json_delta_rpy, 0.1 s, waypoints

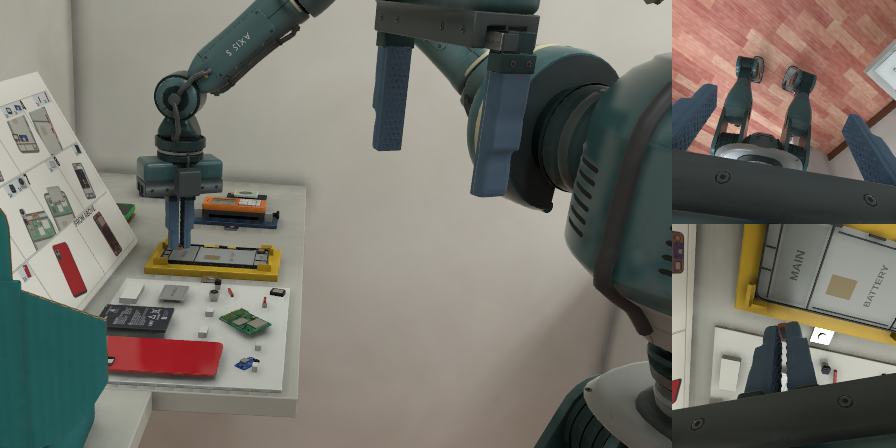R 369 -573 57, 0 0 -100, -100 -5 0, 7. L 353 8 322, 0 0 -100, 0 -100 0, 110. Camera 626 395 421, -44 -84 -31, -89 44 8

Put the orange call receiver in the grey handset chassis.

{"right": {"position": {"x": 3.5, "y": -47.3, "z": -9.2}, "rotation": {"roll": 0.1, "pitch": 0.0, "yaw": -23.9}}, "left": {"position": {"x": -0.1, "y": -0.2, "z": 0.0}, "rotation": {"roll": 0.0, "pitch": 0.0, "yaw": 0.2}}}
